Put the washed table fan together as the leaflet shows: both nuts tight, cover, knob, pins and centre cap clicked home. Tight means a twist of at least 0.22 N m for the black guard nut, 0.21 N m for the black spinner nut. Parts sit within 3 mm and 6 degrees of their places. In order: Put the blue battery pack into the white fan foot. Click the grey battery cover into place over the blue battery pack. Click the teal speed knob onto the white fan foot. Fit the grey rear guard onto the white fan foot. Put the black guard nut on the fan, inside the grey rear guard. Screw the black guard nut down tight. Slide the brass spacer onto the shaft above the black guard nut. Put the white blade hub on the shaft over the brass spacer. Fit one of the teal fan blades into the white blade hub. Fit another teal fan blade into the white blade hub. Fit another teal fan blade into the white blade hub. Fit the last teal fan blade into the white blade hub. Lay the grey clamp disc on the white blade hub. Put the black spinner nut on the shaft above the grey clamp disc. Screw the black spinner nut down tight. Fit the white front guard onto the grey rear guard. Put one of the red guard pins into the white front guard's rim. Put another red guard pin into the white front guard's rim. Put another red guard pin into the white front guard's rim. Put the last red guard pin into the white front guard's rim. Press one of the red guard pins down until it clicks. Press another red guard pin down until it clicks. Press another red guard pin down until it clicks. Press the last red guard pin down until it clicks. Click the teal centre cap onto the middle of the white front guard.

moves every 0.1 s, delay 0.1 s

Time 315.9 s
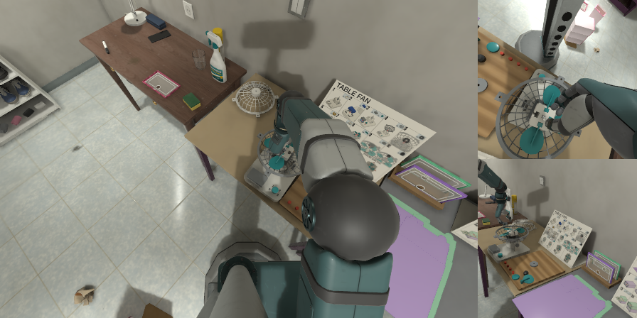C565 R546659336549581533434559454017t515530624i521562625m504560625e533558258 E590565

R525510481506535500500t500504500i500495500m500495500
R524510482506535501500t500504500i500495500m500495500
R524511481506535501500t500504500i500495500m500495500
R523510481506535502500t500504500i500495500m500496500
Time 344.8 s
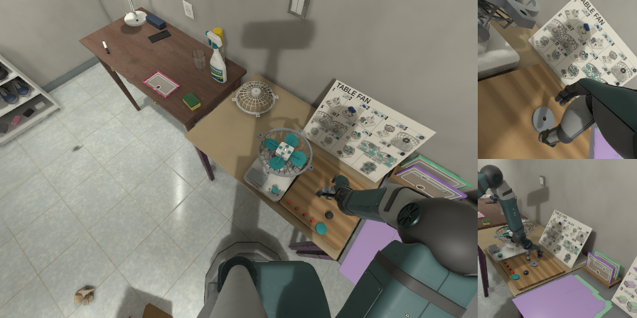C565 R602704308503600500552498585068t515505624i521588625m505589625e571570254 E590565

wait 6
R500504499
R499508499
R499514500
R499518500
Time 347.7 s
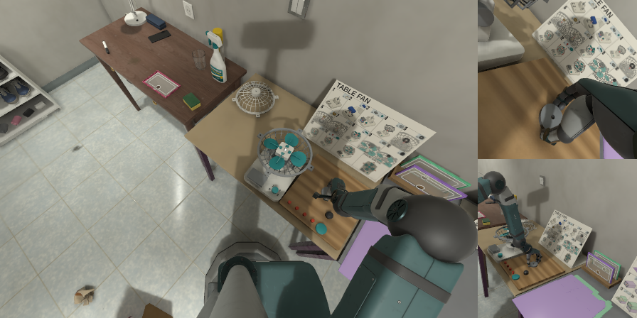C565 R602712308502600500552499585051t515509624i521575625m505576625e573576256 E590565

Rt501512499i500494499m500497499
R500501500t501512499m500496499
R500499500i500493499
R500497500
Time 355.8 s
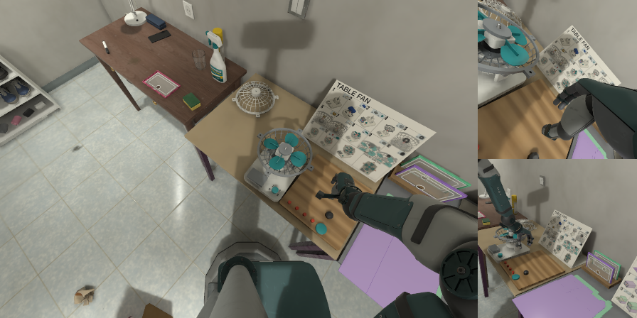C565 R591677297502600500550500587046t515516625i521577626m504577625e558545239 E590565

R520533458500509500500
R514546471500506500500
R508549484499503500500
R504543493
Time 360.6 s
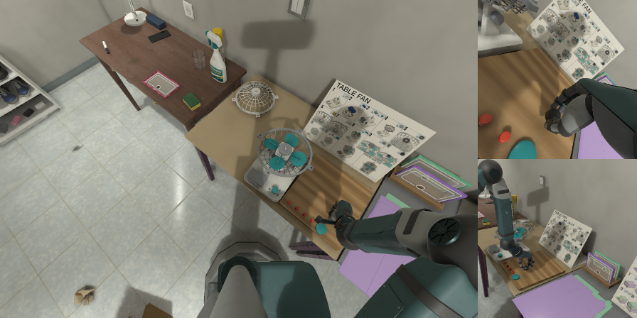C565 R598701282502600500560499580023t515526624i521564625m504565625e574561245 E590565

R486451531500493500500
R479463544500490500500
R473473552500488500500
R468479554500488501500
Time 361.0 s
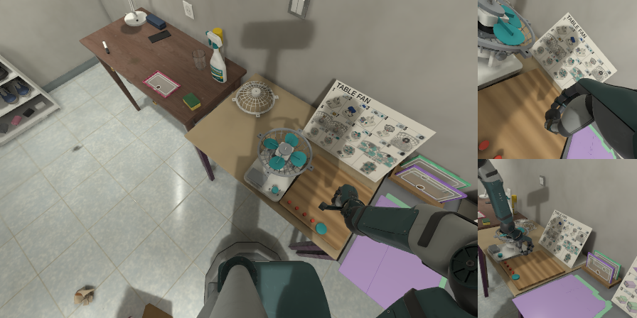C565 R593681294503600499551499586023t515526624i521564625m504565625e562547239 E590565

R463481552500488501500
R460481550500488500500
R457482549501488500500
R454482547501489500500
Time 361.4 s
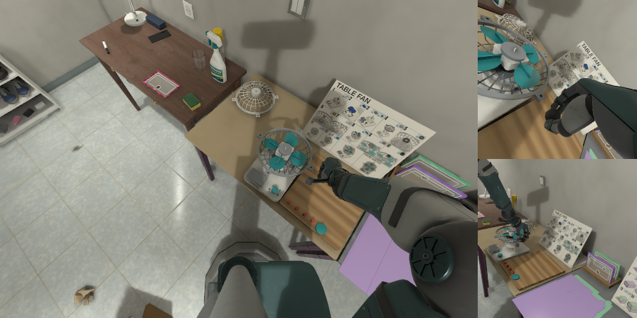C565 R579673316502600499535500594023t515526624i521564625m504565625e552546243 E590565

R453483543500489501500
R453483540500489500500
R456488534501491500500
R462496526501493501500
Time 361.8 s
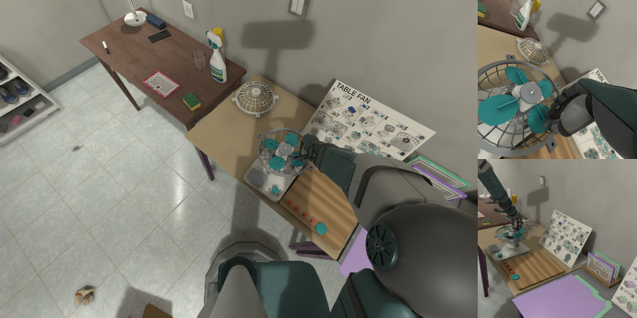C565 R560665334503600499519500598023t515526624i521564625m504565625e544548247 E590565

R473505517500495500500
R486511509
R494511503501499500500
R498506500
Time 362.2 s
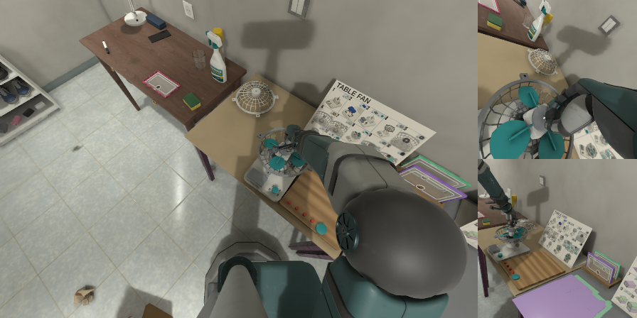C565 R549666342502600499511500599023t515526624i521564625m504565625e539551252 E590565

hold
hold
hold
hold
hold
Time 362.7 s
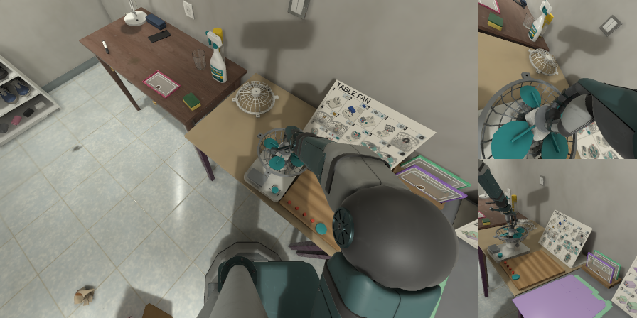C565 R548668343502600500511499599023t515526624i521564625m504565625e539552252 E590565

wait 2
Rt502514496m501495498
R500501500
R500504501
R500507502499500500500
R500507501
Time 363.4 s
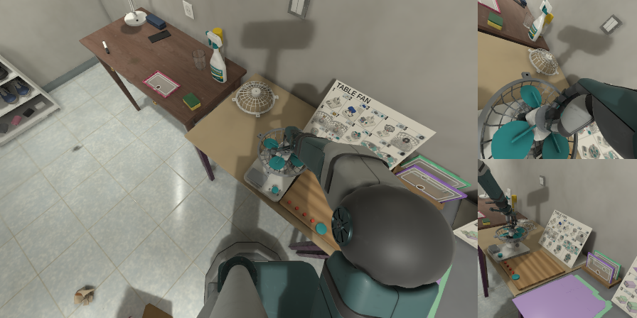C565 R548669343502600500511500599023t516526624i522564625m504565625e539553253 E590565

R500506500
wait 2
Rt501511497i499492498m500496499
Rt500504499i500497499m500499499
Rt500499500i500501500m500501500
Rt500497500i500503500m500503500
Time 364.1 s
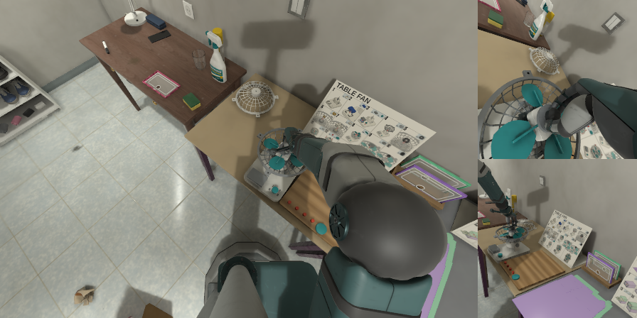C565 R548671343502600500511500599024t516525624i521564625m504565624e539554254 E590565

Rt500495500i500505500m500505500
Rt500494500i500508500m500507500
Rt500497500
Rm500503501
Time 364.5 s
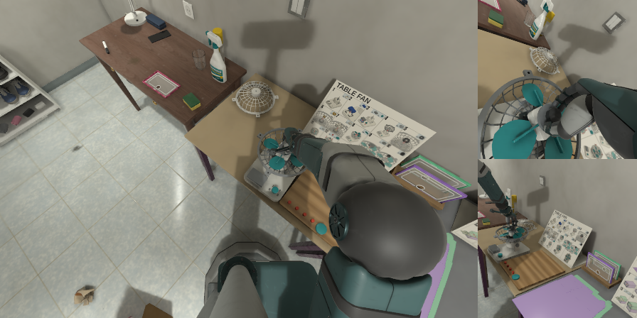C565 R548671343502600499511500599036t515520624i522571625m504571625e539554254 E590565

hold
hold
R505499503504502500500
R509498506508503500500
R511498507510504500500
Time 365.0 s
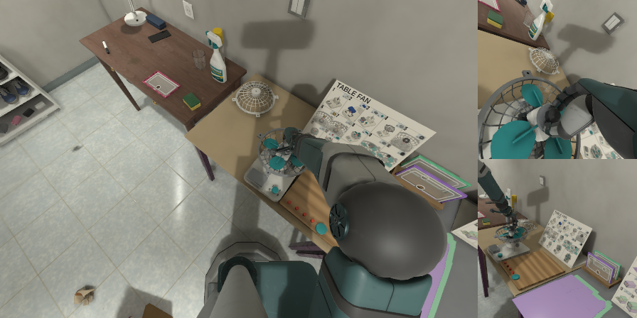C565 R549671344502600502512498599038t515520624i522574625m504573625e540554254 E590565

R510498507509504500500t499502500
R503499504506502500500t498506500
R495499499503499500500t499507500
R489499498t500509499
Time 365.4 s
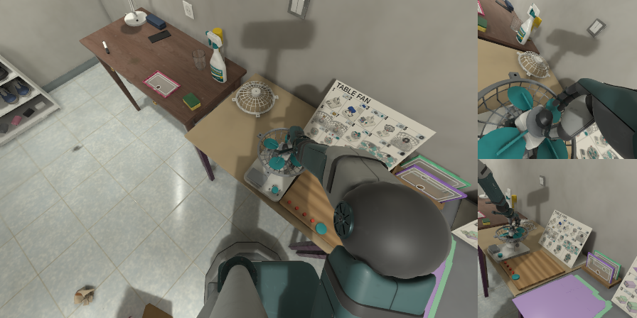C565 R552670346502599513516487598044t514515625i522574625m504573625e541555254 E590565

R488500501500498500500t503509499
R489500506500498500500
R489499508499498500500t507509499
R488499500493498501500t508512499
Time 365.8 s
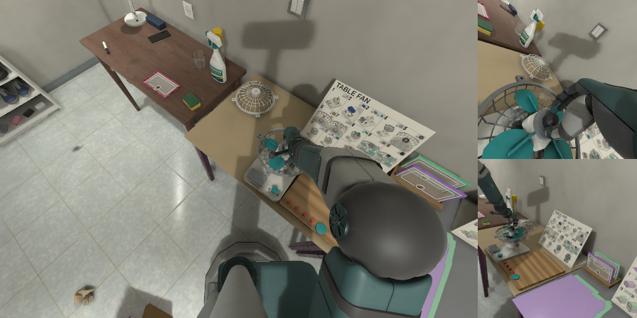C565 R548670346502599513514486598044t510515624i522574625m504573625e539554255 E590565

R487500491486498502500t506514499
R490500484482499502500t503510499
R494499482482499502500t499499500
R501499492488500501500t498495501
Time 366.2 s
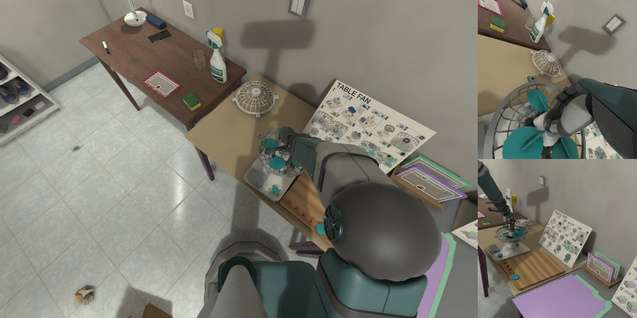C565 R544670342499600496511504599032t518527624i522574625m504573625e538554254 E590565

R508501499495502501500t497493501
R513502498499503500500
R515501495500503500500m499494498
R515501496m499492498
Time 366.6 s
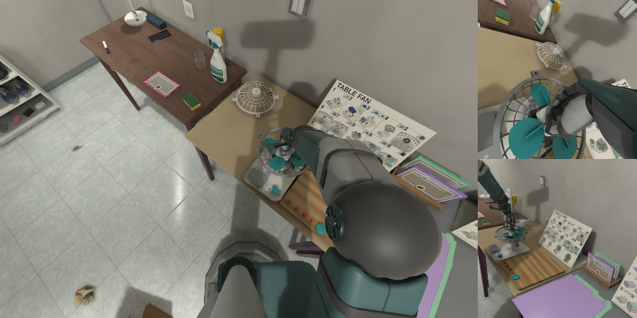C565 R546670340498599487513514598040t515521625i522574625m505579626e539554254 E590565

R515501497499503500500i499499500m499489498
R515501494i499496500m499490498
R514500492501503500500i498494500
R510500500508502499500i499491499m500501500
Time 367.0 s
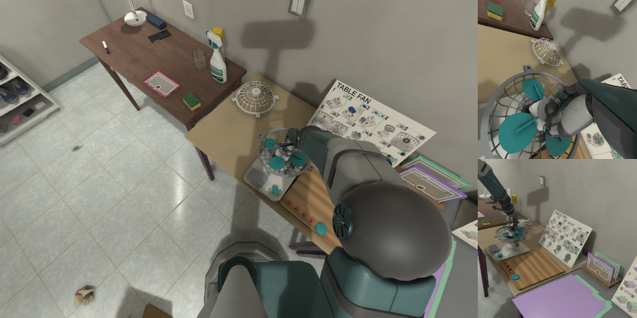C565 R551670339498599486516514598040t515520625i522579626m504570625e541554254 E590565

R506500510515501497500i499490499m501504501
R502500517518499497500i500493499
R498500517517499497500i500499500
R493500509511498498500i500503500m500501500
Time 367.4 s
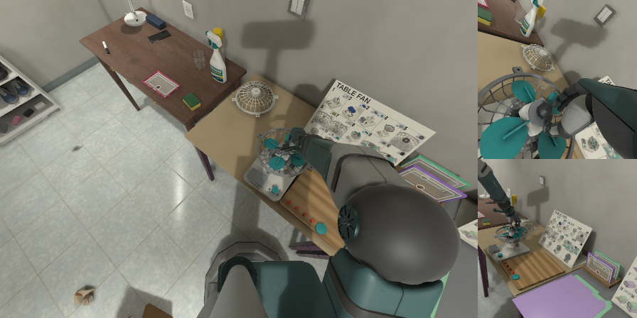C565 R553670344500600504517496598036t515520625i521570625m504572625e542554254 E590565

R490500500505498499500
R488500499502498500500t504504499
R487500501500498500500t507505500
R489500505500498500500t508507500
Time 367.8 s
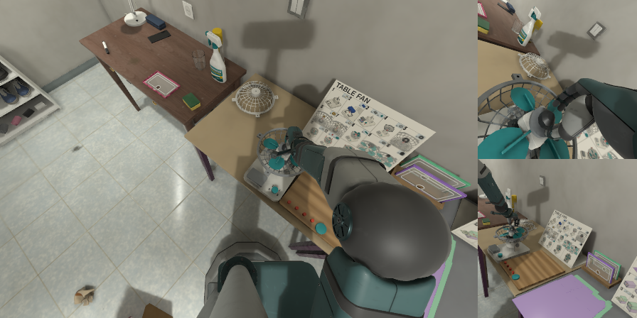C565 R550670346502599514515486598042t510516624i521573625m504573625e540554254 E590565

R490500507499499500500t508508500
R489500500493499501500t506510499
R489500490486499502500t503511499
R491500483482499502500t500506499
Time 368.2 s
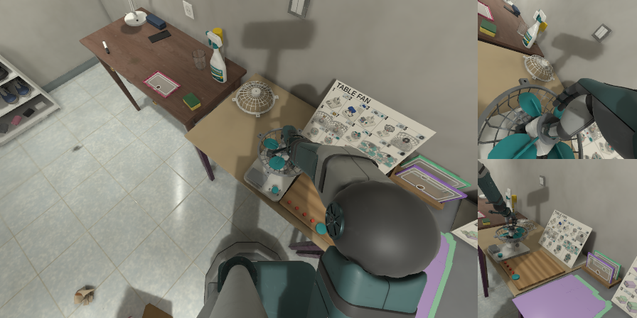C565 R546670346501600509512491599039t518519625i521573625m504573625e538554255 E590565

R494500482482499502500t497499500
R501499492488500501500t497496500
R508500499495502501500t497496501
R513501498499503500500m500494499
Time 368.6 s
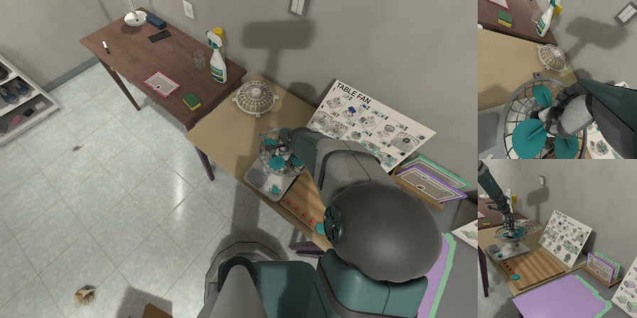C565 R543670340499599487511513599038t517523624i521573625m504578626e538554254 E590565

R515501496500503500500
R515501496500503500500m499492499
R515501497499503500500i500499500m499490499
R515501494499503500500m499490499
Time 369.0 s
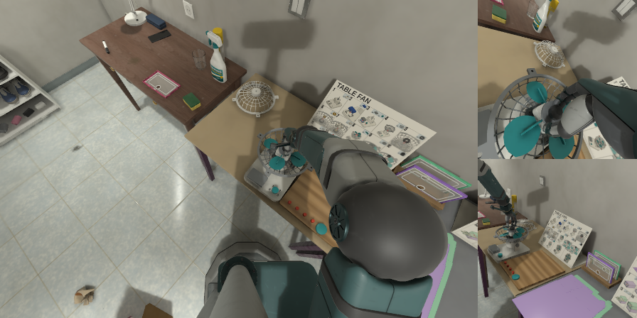C565 R548670340498599487514513598042t515520625i521576625m504578626e540554254 E590565

R514501492501503500500i500494500m500493499
R510501499508502499500i499492500m500500499
R506500510514500497500i499491499m500504500
R502500517518499496500i499493499
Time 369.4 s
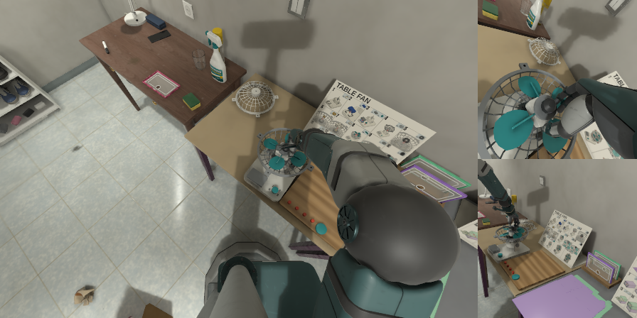C565 R553670340498600491518509598037t515520625i521576626m504568625e541553253 E590565

R499500518518499497500i500499500m500503501
R498500511512500498500i500502500
hold
R499500502501500500500t503505499i500502500
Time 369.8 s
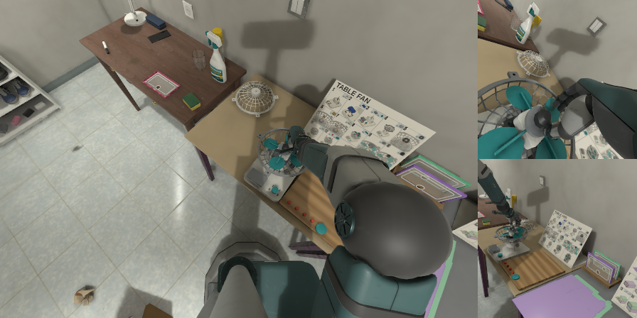C565 R553670347502599513517487598040t512517625i521571625m504573625e541555255 E590565

Rt504506499
R499500501t505507499
R496500499500499500500t506507499
R492499497t507508499
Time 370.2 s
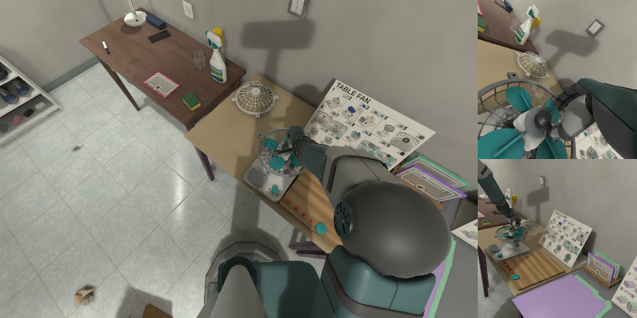C565 R553670347502599513516486598041t512516624i521573625m504573625e541555255 E590565

R488499498501498500500t508508500
R487499501501498500500t509508500
R489499506t509509500
R491500508499499501500t507511499
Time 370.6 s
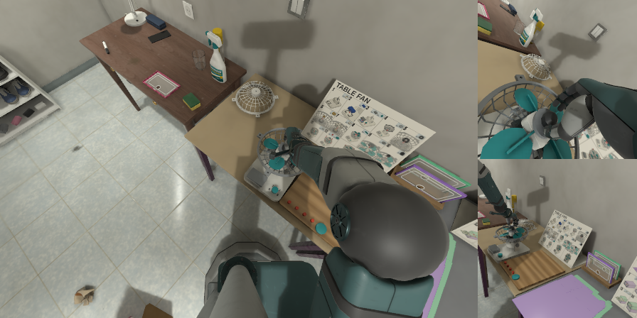C565 R549670346502599514514486598042t514516624i521573625m504573625e539554254 E590565

R491499500492498501500
R489499489485498502500t500510499
R490499483482499502500t497503499
R494500483483499502500t495496500
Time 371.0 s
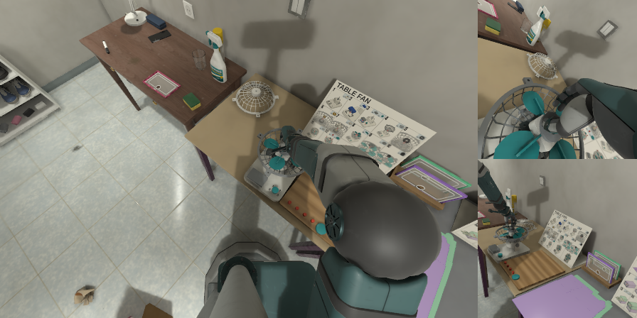C565 R545670345501600506512494599033t521525624i521573625m504573625e538554254 E590565

R502500492489500501500t495494501
R509500499495502501500t497494501
R513501498498503501500m500495499
R515501495499503500500m500493498
